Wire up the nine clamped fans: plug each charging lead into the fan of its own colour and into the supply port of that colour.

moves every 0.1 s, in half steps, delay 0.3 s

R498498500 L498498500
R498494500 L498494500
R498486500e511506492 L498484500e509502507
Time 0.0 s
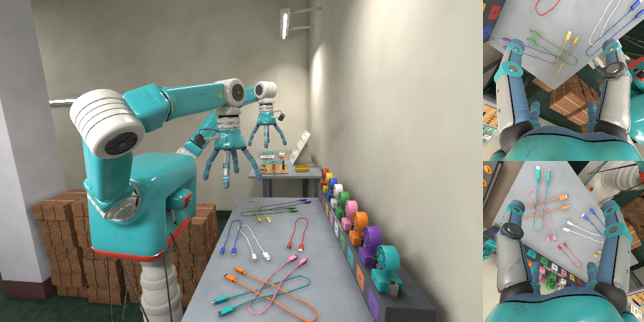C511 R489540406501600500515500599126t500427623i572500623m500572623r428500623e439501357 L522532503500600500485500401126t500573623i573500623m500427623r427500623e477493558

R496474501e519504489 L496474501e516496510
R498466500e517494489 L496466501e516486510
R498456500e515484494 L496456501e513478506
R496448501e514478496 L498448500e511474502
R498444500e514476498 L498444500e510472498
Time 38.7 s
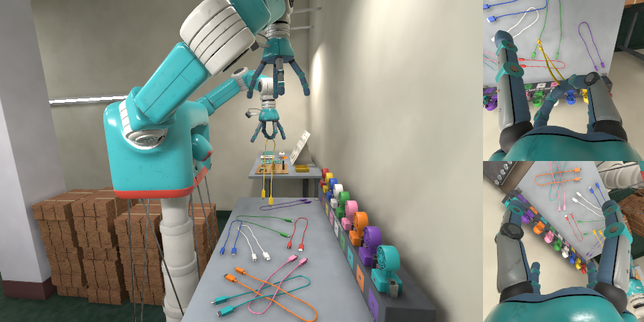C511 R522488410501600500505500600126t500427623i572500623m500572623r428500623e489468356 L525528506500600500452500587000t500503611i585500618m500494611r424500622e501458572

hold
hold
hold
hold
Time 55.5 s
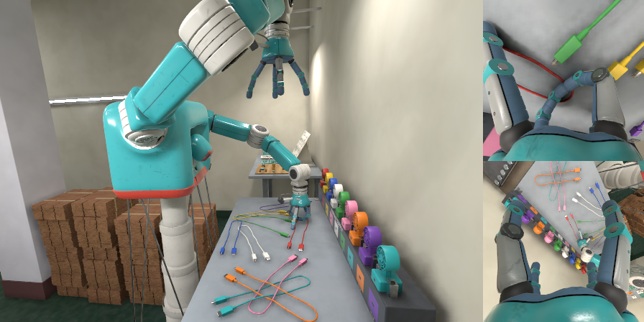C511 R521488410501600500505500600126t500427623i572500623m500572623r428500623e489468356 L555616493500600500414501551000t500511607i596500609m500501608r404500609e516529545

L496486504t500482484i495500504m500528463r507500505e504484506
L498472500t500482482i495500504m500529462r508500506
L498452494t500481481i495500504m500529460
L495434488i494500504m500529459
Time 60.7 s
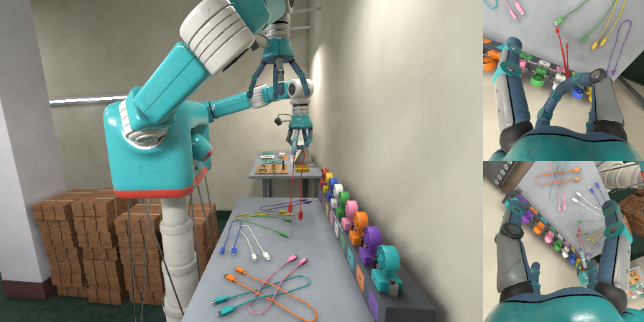C511 R522488410501600500505500600126t500427623i572500623m500572623r428500623e489468356 L549535470500600500414500552000t500509610i576500622m500502612r416500618e518482536

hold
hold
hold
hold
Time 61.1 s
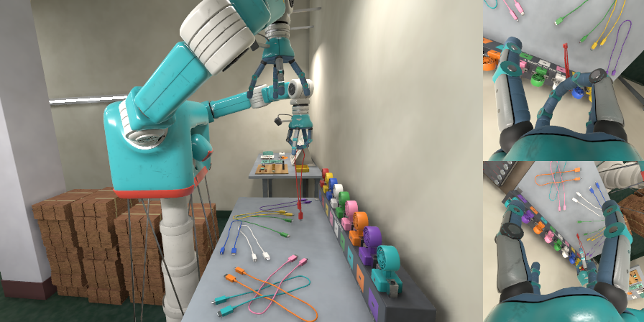C511 R522488410501600500505500600126t500427623i572500623m500572623r428500623e489468356 L549535470500600500414500552000t500509610i576500622m500502612r416500618e518482536

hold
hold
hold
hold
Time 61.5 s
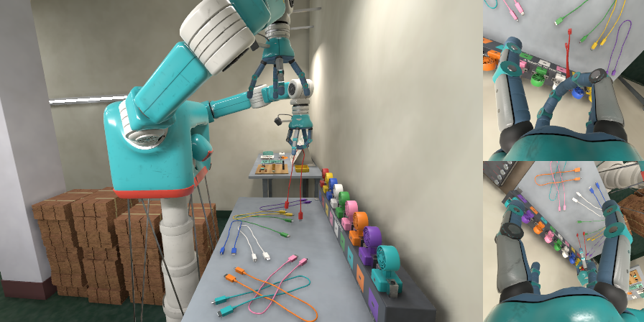C511 R522488410501600500505500600126t500427623i572500623m500572623r428500623e489468356 L549535470500600500414500552000t500509610i576500622m500502612r416500618e518482536

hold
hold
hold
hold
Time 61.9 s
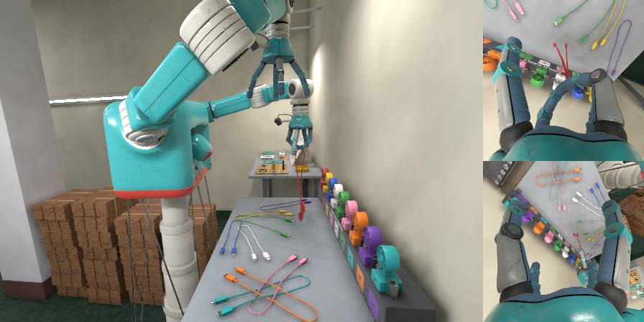C511 R522488410501600500505500600126t500427623i572500623m500572623r428500623e489468356 L549535470500600500414500552000t500509610i576500622m500502612r416500618e518482536

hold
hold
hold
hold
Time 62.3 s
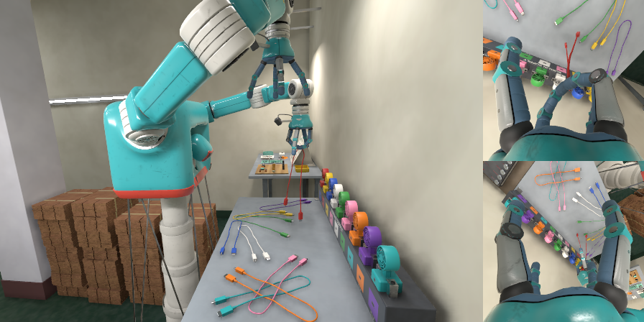C511 R522488410501600500505500600126t500427623i572500623m500572623r428500623e489468356 L549535470500600500414500552000t500509610i576500622m500502612r416500618e518482536

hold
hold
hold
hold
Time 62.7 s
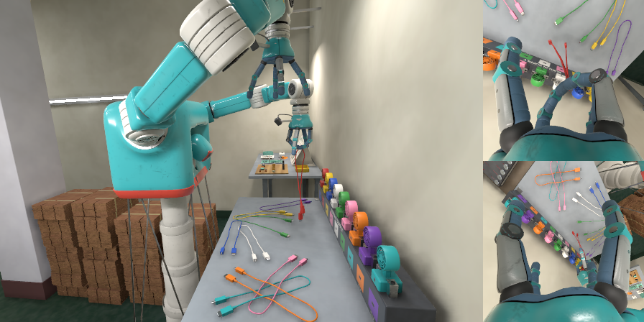C511 R522488410501600500505500600126t500427623i572500623m500572623r428500623e489468356 L549535470500600500414500552000t500509610i576500622m500502612r416500618e518482536

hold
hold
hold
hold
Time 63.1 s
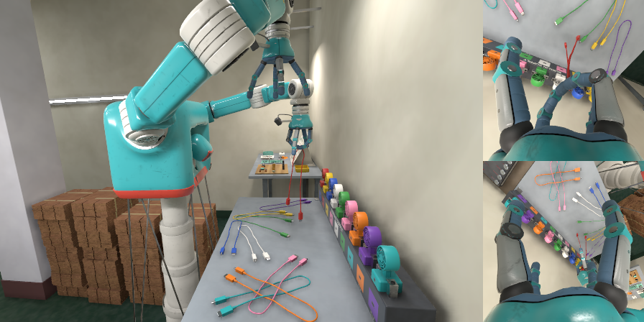C511 R522488410501600500505500600126t500427623i572500623m500572623r428500623e489468356 L549535470500600500414500552000t500509610i576500622m500502612r416500618e518482536

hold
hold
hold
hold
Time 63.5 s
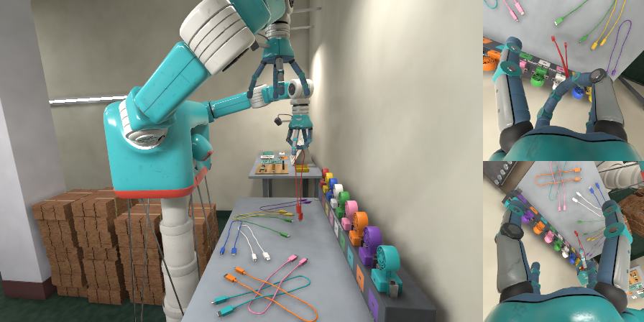C511 R522488410501600500505500600126t500427623i572500623m500572623r428500623e489468356 L549535470500600500414500552000t500509610i576500622m500502612r416500618e518482536

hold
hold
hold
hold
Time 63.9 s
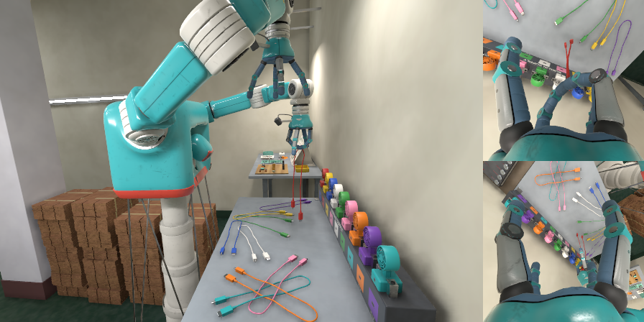C511 R522488410501600500505500600126t500427623i572500623m500572623r428500623e489468356 L549535470500600500414500552000t500509610i576500622m500502612r416500618e518482536

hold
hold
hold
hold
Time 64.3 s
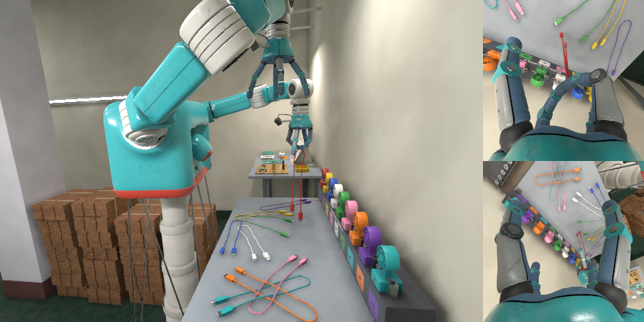C511 R522488410501600500505500600126t500427623i572500623m500572623r428500623e489468356 L549535470500600500414500552000t500509610i576500622m500502612r416500618e518482536

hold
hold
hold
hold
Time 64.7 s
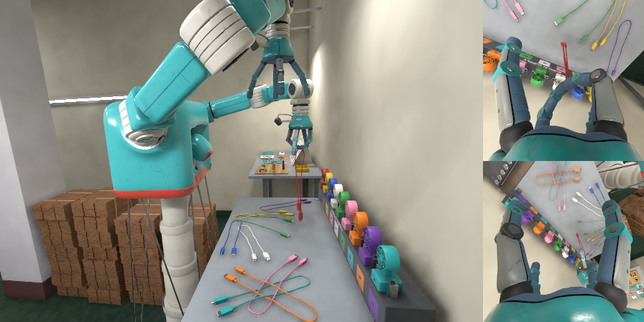C511 R522488410501600500505500600126t500427623i572500623m500572623r428500623e489468356 L549535470500600500414500552000t500509610i576500622m500502612r416500618e518482536

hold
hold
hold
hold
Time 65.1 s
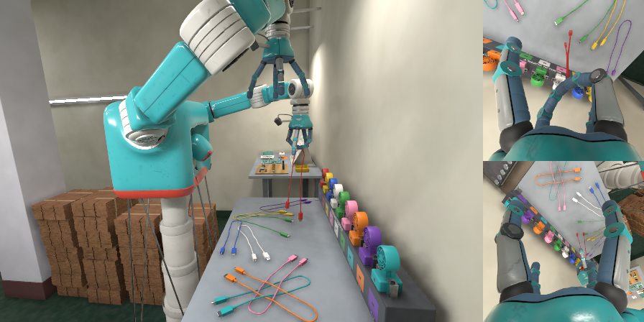C511 R522488410501600500505500600126t500427623i572500623m500572623r428500623e489468356 L549535470500600500414500552000t500509610i576500622m500502612r416500618e518482536

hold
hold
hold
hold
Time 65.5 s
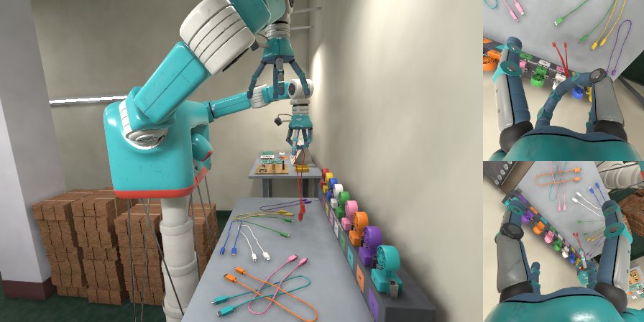C511 R522488410501600500505500600126t500427623i572500623m500572623r428500623e489468356 L549535470500600500414500552000t500509610i576500622m500502612r416500618e518482536

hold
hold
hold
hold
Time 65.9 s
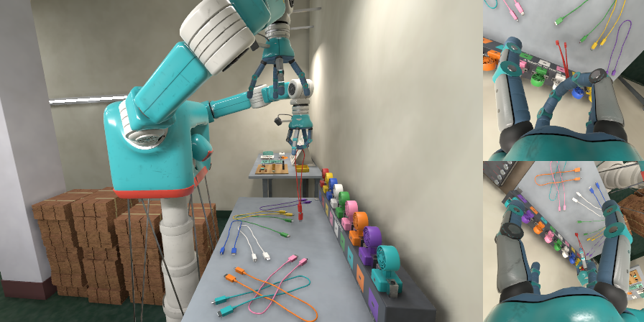C511 R522488410501600500505500600126t500427623i572500623m500572623r428500623e489468356 L549535470500600500414500552000t500509610i576500622m500502612r416500618e518482536

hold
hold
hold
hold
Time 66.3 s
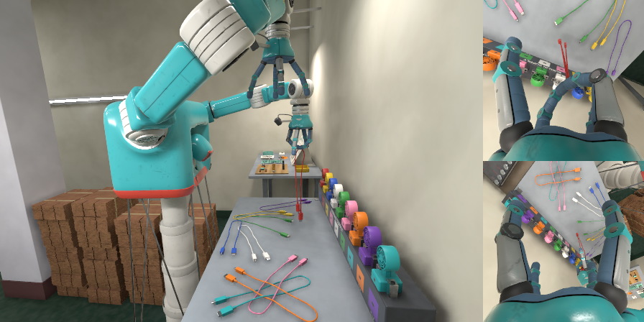C511 R522488410501600500505500600126t500427623i572500623m500572623r428500623e489468356 L549535470500600500414500552000t500509610i576500622m500502612r416500618e518482536

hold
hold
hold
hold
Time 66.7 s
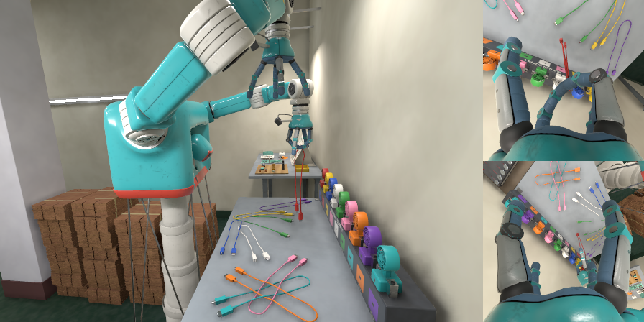C511 R522488410501600500505500600126t500427623i572500623m500572623r428500623e489468356 L549535470500600500414500552000t500509610i576500622m500502612r416500618e518482536

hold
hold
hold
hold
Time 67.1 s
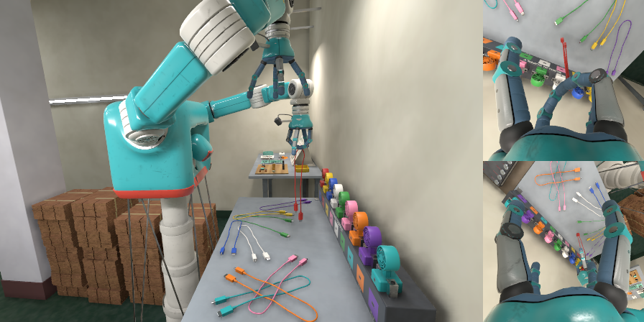C511 R522488410501600500505500600126t500427623i572500623m500572623r428500623e489468356 L549535470500600500414500552000t500509610i576500622m500502612r416500618e518482536

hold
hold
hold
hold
Rt500507500i493500500m500493500r507500500 L507498526498494500500
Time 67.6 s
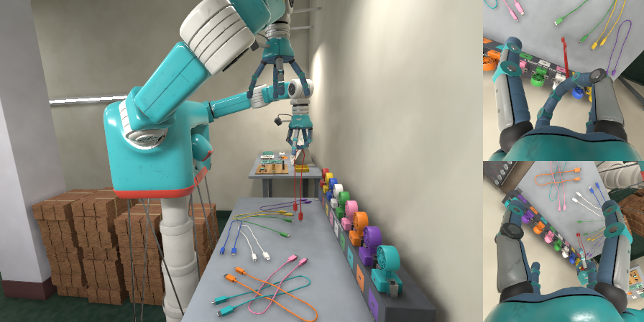C511 R522488410501600500505500600126t500427623i572500623m500572623r428500623e489468356 L549535470500600500414500552000t500509610i576500622m500502612r416500618e518482536

Rt500512500i488500500m500488500r512500500 L516500549498488500500
Rt500511500i489500500m500489500r511500500 L519500561500480500500
Rt500509499i490500499m500490499r510500499 L519502563500474500500
Rt500506500i490500500m500490500r510500500 L523502573500470500500
Rt500505500i489500500m500489500r511500500 L528502589500468500500
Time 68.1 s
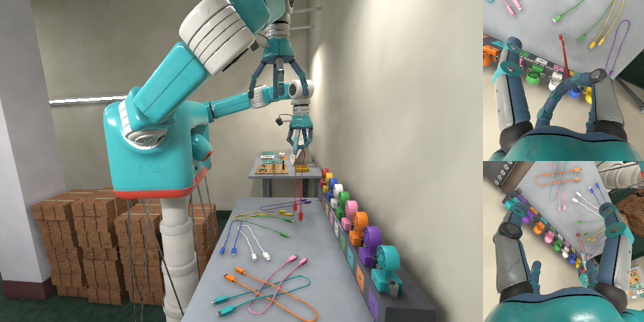C511 R522488410501600500505500600119t500434624i566500624m500566624r434500624e489468356 L551535475500600500412500548000t500509610i576500622m500502612r416500618e519482541

Rt500505500i488500500m500488500r512500500 L533506605500466500500e487498571
Rt500506500i489500500m500489500r511500500 L535508611502466500500
Rt500508500i489500500m500489500r511500500 L532514603502466500500
Rt500508500i488500500m500488500r512500500 L528526591500468500500
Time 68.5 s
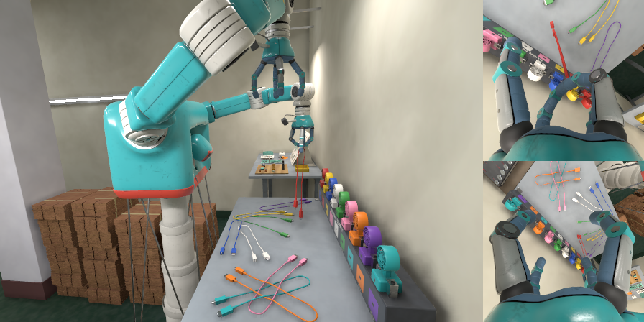C511 R522488410501600500505500600097t500443623i553500623m500553623r447500623e489468356 L557536492500600500404500528000t500509610i576500622m500502612r416500618e518483553

Rt500509500i488500500m500488500r512500500 L519536567500472500500
Rt500508500i488500500m500488500r512500500 L510542546500478500500
Rt500511500i487500500m500487500r513500500 L495542532500486500500
Rt500512500i494500500m500494500r506500500 L479540527
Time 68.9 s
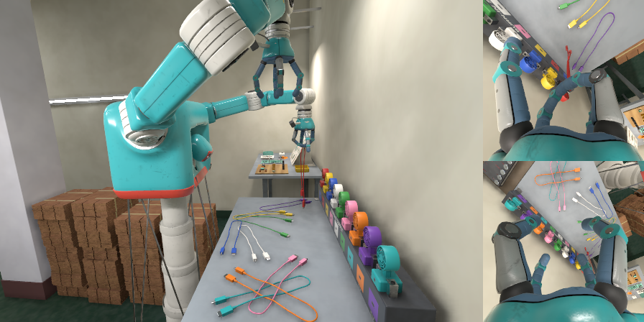C511 R522488410501600500505500600076t500452623i541500623m500541623r459500623e489468356 L564540514500600500400500502000t500509610i576500622m500502612r416500618e515485567

Rt500512500i494500500m500494500r506500500 L460546512
Rt500510499i498500499m500498499r502500499 L444556490e491512522
Rt500510496i482500493m500482493r518500493 L431560473
Rt500503500i498500500m500498500r502500500 L418558465
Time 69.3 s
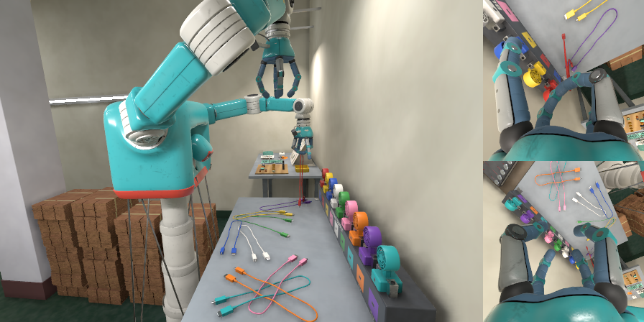C511 R522488410501600500505500600050t500464623i527500624m500527624r473500624e489468356 L564550522500600500400500491000t500509610i576500622m500502612r416500618e513489573

Rt500508498i489500496m500489496r511500496 L405554474
Rt500520492i476500486m500476486r524500486 L397550488
Rt500500501i502500501m500502501r498500501 L396552496
Ri512500505m500512505r488500505 L400558498
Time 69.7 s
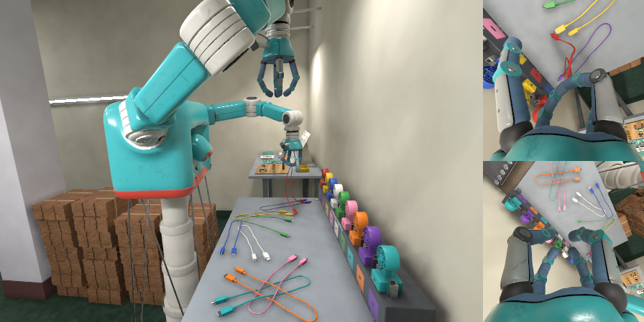C511 R522488410500600500505500600030t500475622i518500621m500518621r482500621e489468356 L547565517500600500400500492000t500509610i576500622m500502612r416500618e511494579

L408570502e496534510
R498502502 L416578506
R501524516502508496500e494496494 L426582505
R503552530506518492500e486490491 L434582505
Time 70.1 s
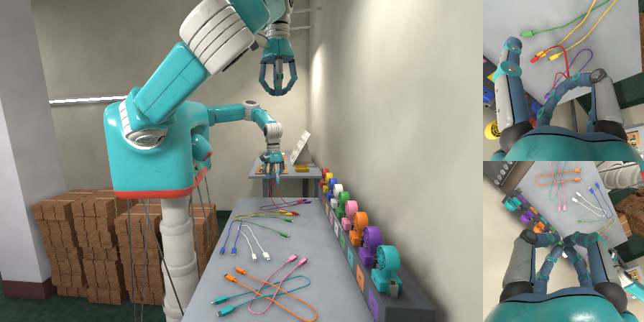C511 R522488410501600500505500600020t500481621i514500620m500514620r486500620e489468356 L528575516500600500400500491000t500509610i576500622m500502612r416500618e509498582

R506574540510526490500e490496490 L444574504
R508590548509532488500e504514496 L452566504
R510594552509536484500e516528499 L464556506
R508596554509540482500e526538505 L472548505502502500500
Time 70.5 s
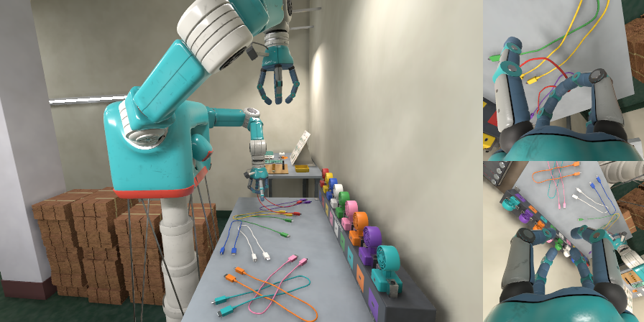C511 R523496414505600502514497599034t500476623i524500623m500524623r476500623e487467354 L510596517500600500400500491000t500509610i576500622m500502611r416500618e508512583

R506594554509542480500 L480536503
R508594552507542478500 L484524501500500500500t500479479m500529457
R508596552505544478500 L488512501t500485486i505500497m500521471r496500497
R506598554505546478500 Lt500499497i512500493m500500491r490500493
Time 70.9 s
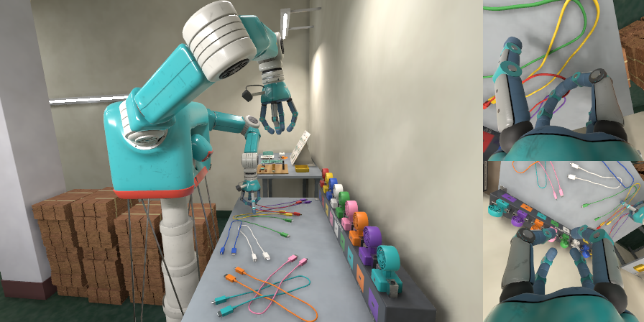C511 R525517426518598506540487591035t500476623i524500623m500524623r476500623e493474356 L503608518500600500400500492000t500509610i576500622m500502611r416500618e507520582

R508596552503546476500 Lt500509501i515500491m500481499r491500494
R508596550501546476500 L502494502t500511502i515500490m500478500r492500494
R506596548499546476500 L517484513i511500492m500482503r497500497
R506598548497546476500 L535474525r495500496
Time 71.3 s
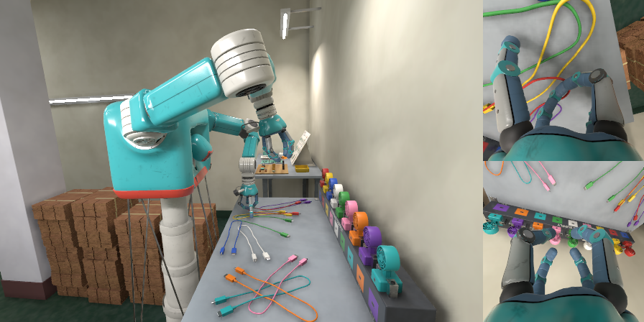C511 R528536436533594502561477576035t500476623i524500623m500524623r476500623e500480364 L501610518500600500400500492000t500509609i580500620m500501611r415500617e506522582

R508600550495544476500 L556460538r495500496
R508600550493544478500 L570450547
R506598548491542480500e507580614 L576444553i501500499
R506598548489538482500e493582614 L580440555
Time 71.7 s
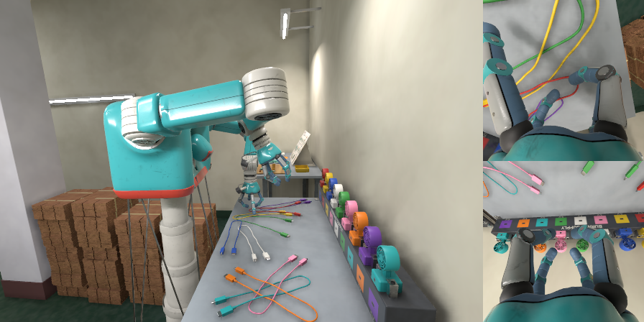C511 R530560447549586484579464549035t500476623i524500623m500524623r476500623e513497390 L507607522500600500400500492025t500519611i595500610m500481611r407500611e505516586

R506596548489534484500e480582605 L582440555
R506590544491530486500 L578442553
R506576538494524490500 L568448547
R505558528496516492500 L554458538
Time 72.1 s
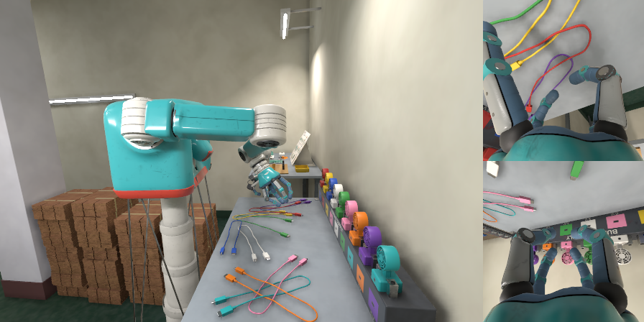C511 R533582457552576462585455527035t500476623i524500623m500524623r476500623e512515415 L524595533500600500400500492026t500520611i596500609m500480611r404500609e501503593

R503530516498508496500 L531476523
hold
hold
hold
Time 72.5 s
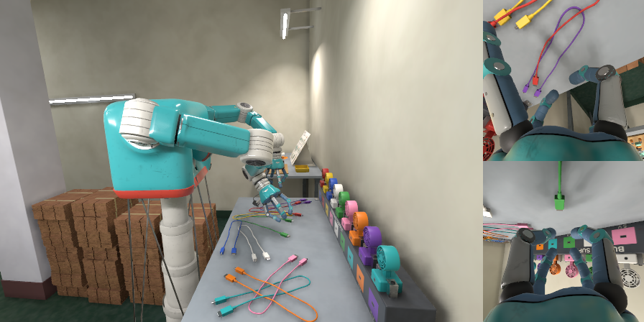C511 R534598464551570450585450516035t500476623i524500623m500524623r476500623e506527427 L538585543500600500400500492026t500520611i596500608m500480611r404500609e499498595

hold
hold
R498496500
L498498500
hold
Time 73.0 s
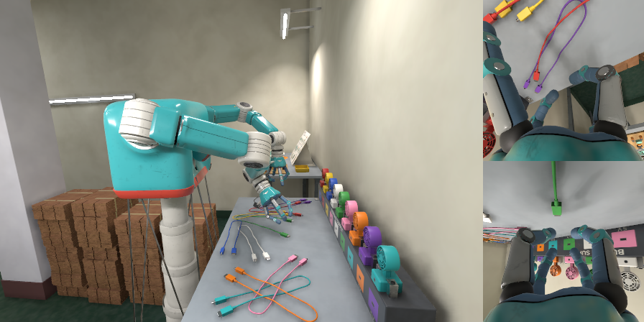C511 R534598464550571450585450516035t500476623i524500623m500524623r476500623e506527427 L538585543500600500400500492026t500520611i596500608m500480611r404500609e500499595

L498498500
hold
R498500498
R499520488494502506500
R501542480488504511500
R501548486490504508500
R500542494496502504500i499500500m500499500r501500500
R498530498t500507498i490500496m500490496r510500496
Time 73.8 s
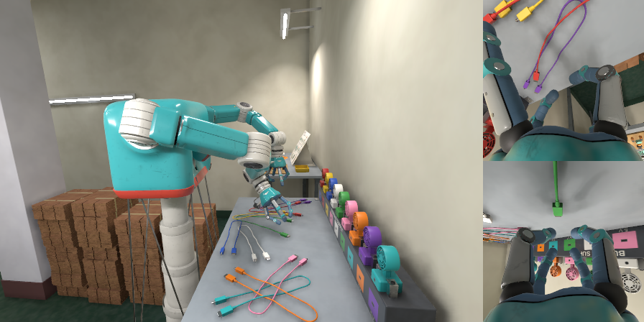C511 R534600463549571449586452516035t500476623i524500623m500524623r476500623e505528427 L538585543500600500400500492026t500520611i596500608m500480611r404500609e500499595

R498520498t500502500i498500500m500498500r502500500
Rt500509497i487500495m500487495r513500495
R498502500t500498501i504500502m500503502r497500502
Rm500498501r502500501
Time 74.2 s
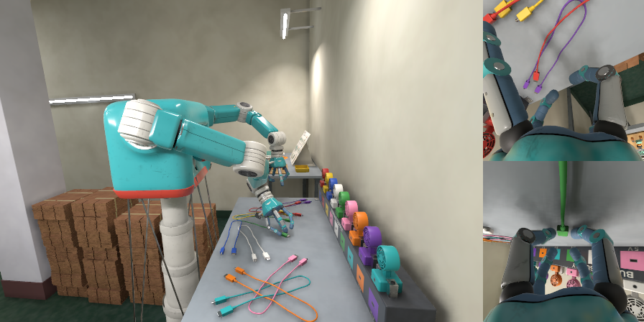C511 R535610461545570445588456516028t500479622i519500622m500520622r480500622e501535430 L538585543500600500400500492026t500520611i596500608m500480611r404500609e500499595

Rt500512494i484500491m500485492r515500492
Rt500526483i466500474m500465472r535500472
Rt500534472i458500456m500460455r540500455
R498492498i459500457m500470467r531500466
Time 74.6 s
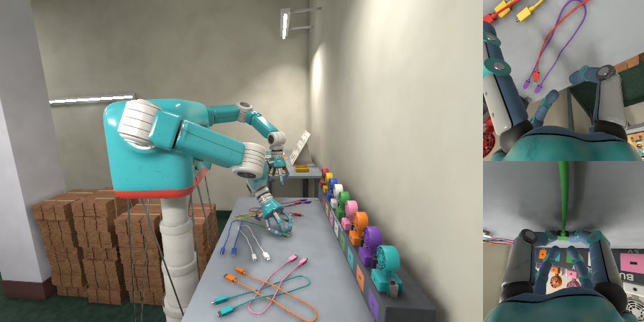C511 R535610461545570445588456516024t500480622i517500621m500517622r483500622e501535430 L538585543500600500400500492026t500520611i596500608m500480611r404500609e500499595

R498480498t500531475m500472470r529500469
R500466498t500528479i461500461m500473474r528500474
R500454500t500524485i465500470m500478482r523500481
R500458500t500518490i470500478m500484489r517500488
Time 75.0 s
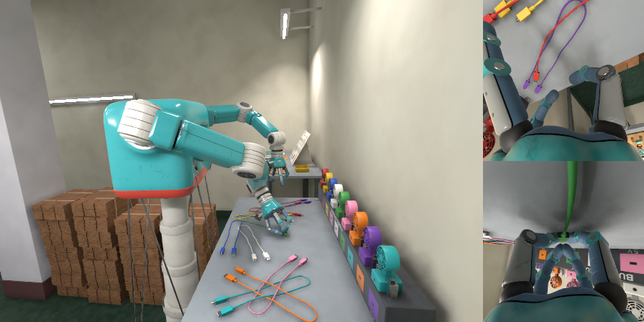C511 R534610461545571445588456516007t500484620i515500621m500504614r495500615e502534429 L538586543500600500400500492026t500520611i596500608m500480611r404500609e500499595

R498478500t500513494i477500485m500491494r510500493
R498492498t500512494i477500486m500492495r510500494
Rm500491494
hold
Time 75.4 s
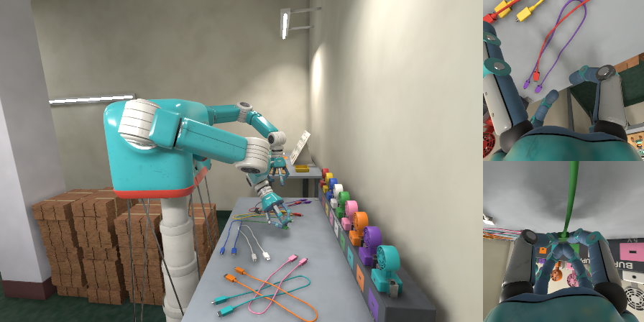C511 R535603461545570445588456516007t500484620i515500621m500504615r495500616e504531428 L538585543500600500400500492026t500520611i596500608m500480611r404500609e500499595

hold
R507480488500490500500
R517464469502476498500
R532472447504466498500
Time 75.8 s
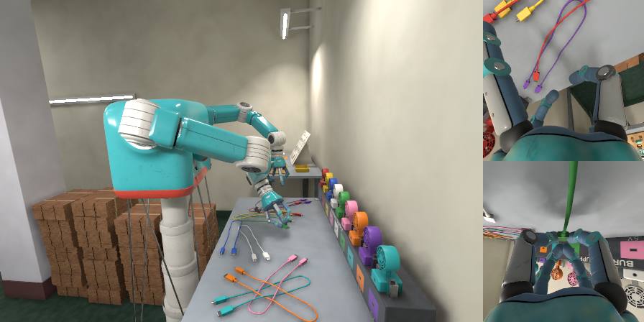C511 R535602461545570445588456516009t500482621i515500621m500505616r494500617e505530427 L538585543500600500400500492026t500520611i596500608m500480611r404500609e500499595

R541490432504460498500
R549500424504454498500
R551506422504450498500e514456397
R553510428504452498500e504462406
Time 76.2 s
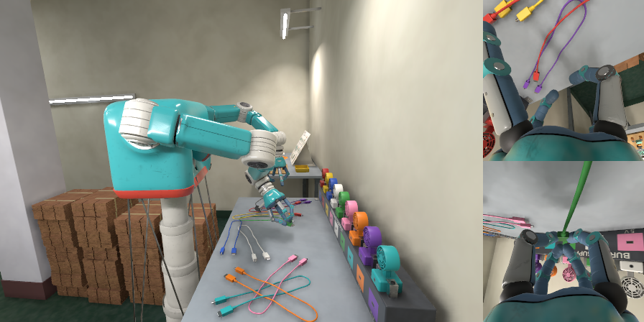C511 R540597453555571456583455532009t500482621i515500621m500505616r494500617e511522412 L538585543500600500400500492026t500520611i596500608m500480611r404500609e500499595

R559510437504456498500e496470414
R566512457504462500500e496480442
R569512473504468500500e497490466
R558508488502482500500
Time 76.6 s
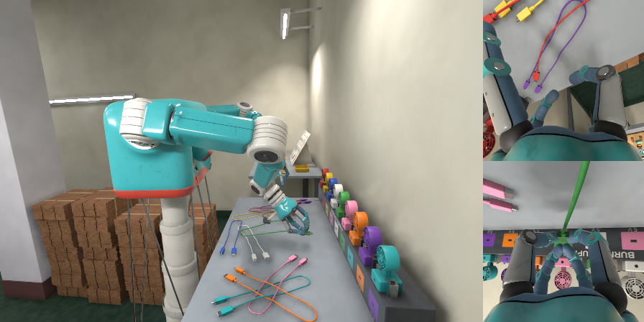C511 R550599439567571477569453556009t500482621i515500621m500505616r494500617e512516396 L538585543500600500400500492026t500520611i596500608m500480611r404500609e500498595

R544502492
R522498499
R506496500
hold
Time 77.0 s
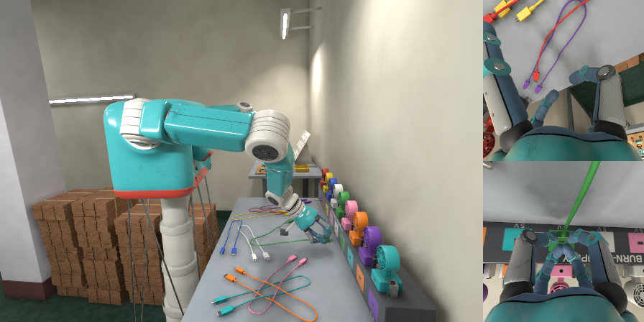C511 R564602432570571494554452569009t500482621i515500621m500505616r494500617e512513387 L538586543500600500400500492026t500520611i596500608m500480611r404500609e499499595

hold
R504498500502500498500
R512500499
R514500497
R514498499
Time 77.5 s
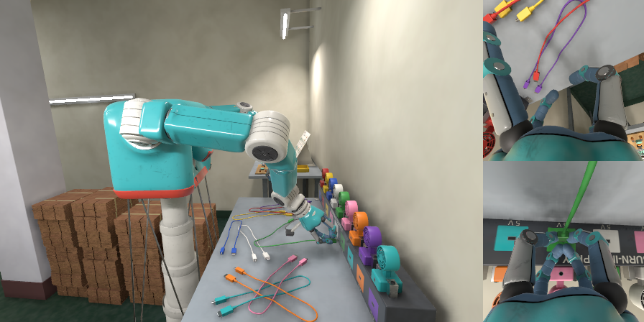C511 R567602432570571494554452569009t500482621i515500621m500505616r494500617e512513387 L538585543500600500400500492026t500520611i596500608m500480611r404500609e499499595

R516496499
R518496497t500514493i477501484
R516496497t500518490i473500480m500486489r516500488
Rt500522487i469500475m500482485r520500484
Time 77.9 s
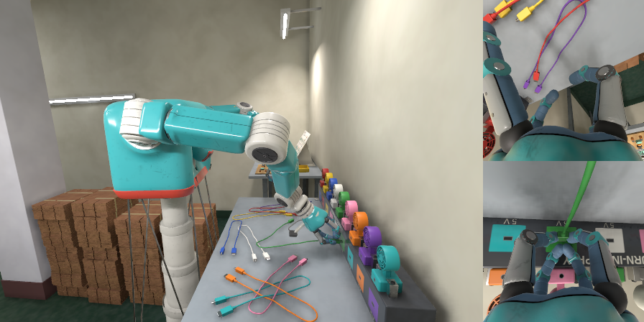C511 R571602432571571495554451568009t500482621i515500621m500505616r494500617e512514388 L538585543500600500400500492026t500520611i596500608m500480611r404500609e499499595

Rt500525484i465500469m500478480r524500479
Rt500528480i463500463m500475475r527500474
R506496498500500496500t500531475i460500455m500471468r530500467
R508496498500500490500i460500454
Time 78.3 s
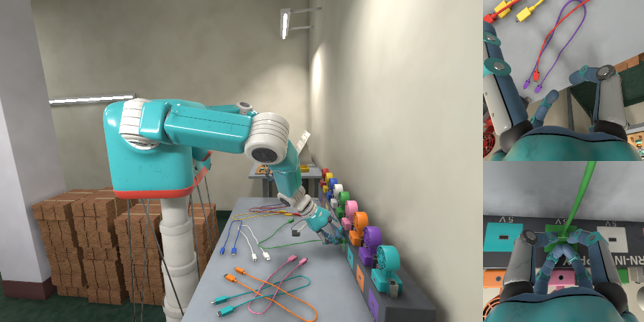C511 R572602431570571495554451568009t500482621i515500621m500505616r494500617e512515388 L538585543500600500400500492026t500520611i596500608m500480611r404500609e499499595

R512494495497502480500
R516494495495502472500t500530477e496524508
R518492495495502466500e497528512
R522492495495502468500e494528510
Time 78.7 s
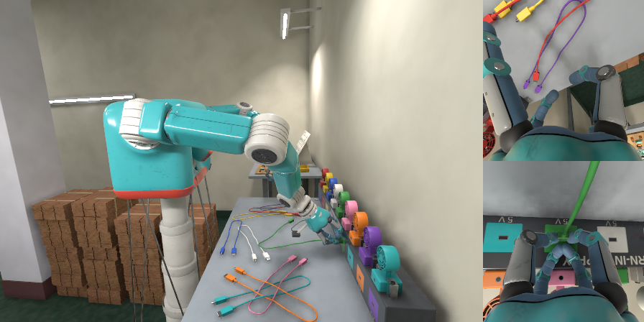C511 R572603431573568495552449568007t500483620i515500621m500504615r495500616e511517388 L538585543500600500400500492026t500520611i596500608m500480611r404500609e499499595

R524492495497502474500t500531475i460500457e497522512
Re498512508
R526490495498500490500
hold
